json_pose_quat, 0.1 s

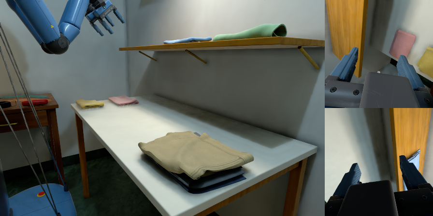R 548 -86 497, 66 -1 -75, 75 0 66, 80. L 548 76 498, 65 0 -76, -76 1 -65, 80. Base. Camera 110 -1231 350, 52 82 -25, 84 -54 0
{"right": {"position": [0.548, -0.086, 0.497], "rotation": [0.250, 0.663, 0.661, 0.246], "gripper": 0.080}, "left": {"position": [0.548, 0.076, 0.498], "rotation": [0.247, -0.660, 0.666, -0.246], "gripper": 0.080}, "base": [0.000, 0.000, 0.000]}

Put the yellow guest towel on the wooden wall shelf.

{"right": {"position": [0.548, -0.088, 0.497], "rotation": [0.249, 0.663, 0.661, 0.247]}, "left": {"position": [0.548, 0.075, 0.498], "rotation": [0.248, -0.660, 0.666, -0.245]}, "base": [-0.018, 0.030, 0.000]}
